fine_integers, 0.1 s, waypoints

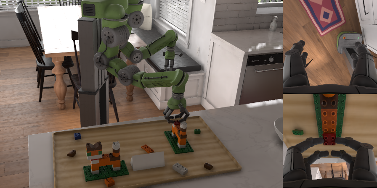R 442 -339 93, 0 5 -100, -90 -44 -2, 26, tips 19 -21 130, 18 20 130, -18 9 127, -18 -10 127. L 316 397 72, 0 0 -100, 0 -100 0, 126, tips 18 74 147, 18 -74 147, -18 -74 147, -18 74 147. Base. Camera 530 -1779 982, -17 87 -46, 98 20 3
44173,-33877,9262,-26349,16407,442,2551,1898,-2146,13006,1842,2005,12973,-1842,942,12695,-1842,-1048,12692,31569,39735,7241,31411,-5,-16,12610,1842,7401,14657,1842,-7409,14653,-1842,-7409,14653,-1842,7409,14653,0,0,0

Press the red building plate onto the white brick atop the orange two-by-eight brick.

44267,-33867,9328,-26388,16409,649,2614,1899,-2253,13018,1842,2095,12989,-1842,970,12697,-1842,-1148,12692,31583,39734,7238,31408,-4,-23,12610,1842,7402,14656,1842,-7410,14652,-1842,-7410,14652,-1842,7410,14652,39,19,6
